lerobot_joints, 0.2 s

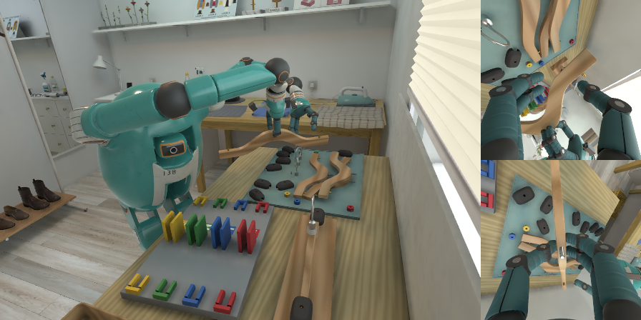R joints 129 11 -74 55 -54 84 113, 404 234 248, -31 31 -90, -69 57 44, 7, tips 0 -12 144, 12 12 146, -12 12 146. L joints 112 132 -103 122 -40 36 -14, 430 390 205, 60 -51 -61, 77 17 61, 52, tips 0 35 146, 12 -34 147, -12 -34 147. Torso joints 424. Base. Camera 1004 -512 563, -66 63 -40, 71 70 -7
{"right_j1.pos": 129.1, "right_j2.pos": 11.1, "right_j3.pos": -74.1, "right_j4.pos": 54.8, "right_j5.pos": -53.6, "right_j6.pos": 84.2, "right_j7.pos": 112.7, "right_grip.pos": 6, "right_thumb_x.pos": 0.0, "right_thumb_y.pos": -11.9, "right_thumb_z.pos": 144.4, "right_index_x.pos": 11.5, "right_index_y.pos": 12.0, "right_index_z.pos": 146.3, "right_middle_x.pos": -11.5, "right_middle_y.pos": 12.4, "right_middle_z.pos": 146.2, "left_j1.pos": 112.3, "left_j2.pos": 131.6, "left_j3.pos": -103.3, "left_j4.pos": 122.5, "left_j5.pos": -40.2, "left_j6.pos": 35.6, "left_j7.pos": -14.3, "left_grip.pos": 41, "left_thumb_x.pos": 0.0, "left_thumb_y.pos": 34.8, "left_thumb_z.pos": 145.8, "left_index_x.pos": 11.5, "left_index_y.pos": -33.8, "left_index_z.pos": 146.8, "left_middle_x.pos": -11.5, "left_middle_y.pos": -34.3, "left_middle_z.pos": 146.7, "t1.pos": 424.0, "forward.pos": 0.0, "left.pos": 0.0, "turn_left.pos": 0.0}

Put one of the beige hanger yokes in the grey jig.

{"right_j1.pos": 127.9, "right_j2.pos": 18.0, "right_j3.pos": -73.8, "right_j4.pos": 65.2, "right_j5.pos": -54.4, "right_j6.pos": 86.0, "right_j7.pos": 108.9, "right_grip.pos": 0, "right_thumb_x.pos": 0.0, "right_thumb_y.pos": 23.1, "right_thumb_z.pos": 121.4, "right_index_x.pos": 11.5, "right_index_y.pos": -18.0, "right_index_z.pos": 129.3, "right_middle_x.pos": -11.5, "right_middle_y.pos": -17.6, "right_middle_z.pos": 130.1, "left_j1.pos": 105.0, "left_j2.pos": 128.6, "left_j3.pos": -96.8, "left_j4.pos": 120.7, "left_j5.pos": -47.1, "left_j6.pos": 35.6, "left_j7.pos": -1.0, "left_grip.pos": 41, "left_thumb_x.pos": 0.0, "left_thumb_y.pos": 35.3, "left_thumb_z.pos": 145.3, "left_index_x.pos": 11.5, "left_index_y.pos": -33.9, "left_index_z.pos": 146.4, "left_middle_x.pos": -11.5, "left_middle_y.pos": -34.7, "left_middle_z.pos": 146.5, "t1.pos": 424.0, "forward.pos": -0.1, "left.pos": 0.1, "turn_left.pos": 0.0}
